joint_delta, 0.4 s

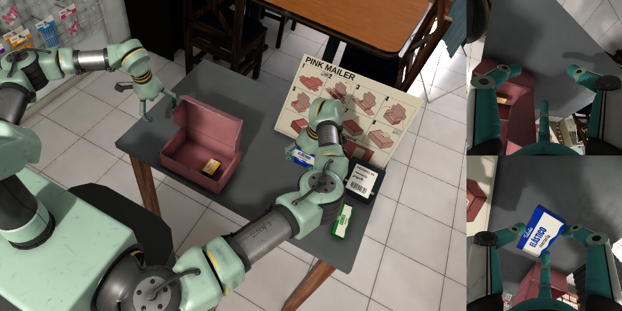R joints 93 31 -102 53 -108 92 -5, 667 -300 914, 10 5 -99, -99 4 -10, 59, tips 0 -41 147, 30 20 146, -29 20 146. L joints 87 41 -85 94 -130 99 85, 584 212 937, 21 -8 -97, 46 89 3, 83, tips 0 50 146, 43 -25 146, -43 -25 146. Torso joints 342. Base. Camera -30 -354 1753, 56 24 -80, 48 -87 7

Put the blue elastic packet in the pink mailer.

R520564507720449503777485t500511498i494493498m506493498 L500500500501500500500501t500499500i500500500m500500500 B500500500
